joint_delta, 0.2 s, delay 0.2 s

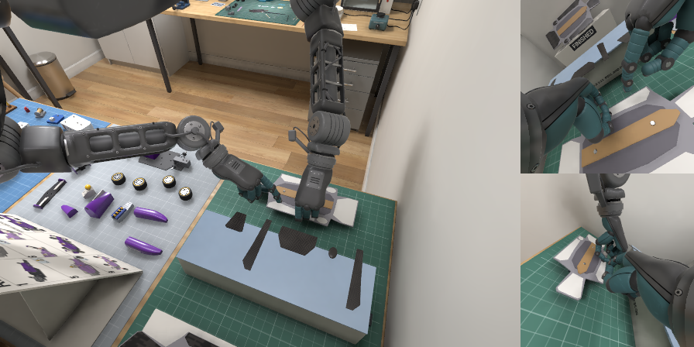R joints -31 16 -42 113 -56 -54 70, 278 -71 900, 21 -1 -98, 97 -10 21, 0, tips 33 78 94, 29 110 121, 5 40 64, -10 38 59. L joints 52 20 -101 78 79 -27 -34, 404 -57 876, 1 -2 -100, -5 100 -2, 0, tips 18 -41 105, 20 -51 106, 6 -45 63, -10 -43 56. Torso joints 731. Base. Camera 468 -461 1470, -27 62 -74, 92 38 -2

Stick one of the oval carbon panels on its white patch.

Rt500500500i500500500m500500500r500499501 L500507496517477501525500t500494498i500505498m500500500r500500500 B500500500
